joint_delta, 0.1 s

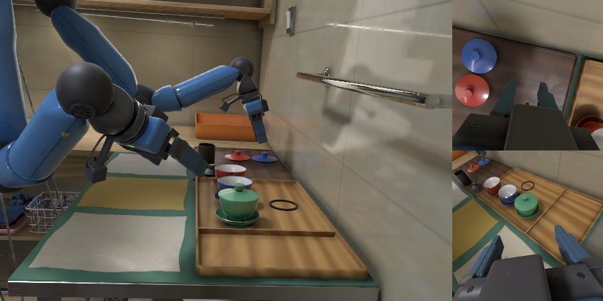R joints 45 8 120 63 -113 -59, 454 -333 975, 54 61 -57, 75 -66 0, 94. L joints 5 35 82 1 -97 -3, 691 263 913, 34 1 -94, 3 -100 0, 40. Torso joints 626. Base. Camera 484 -1059 1159, 7 97 -22, 100 -6 6

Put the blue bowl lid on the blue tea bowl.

L542522448499533491500
